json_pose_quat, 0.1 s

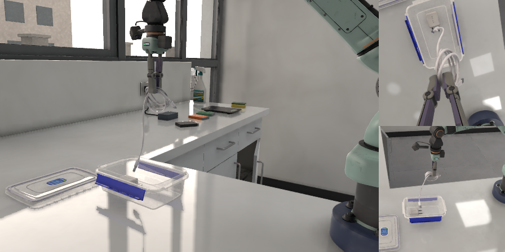R 458 119 264, 0 0 -100, 4 -100 0, 5. Camera -31 643 326, 58 -78 -21, -80 -60 3
{"arm": {"position": [0.458, 0.119, 0.264], "rotation": [0.001, 1.000, 0.018, -0.001], "gripper": 0.005}}

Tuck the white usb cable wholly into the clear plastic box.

{"arm": {"position": [0.457, 0.119, 0.264], "gripper": 0.000}}
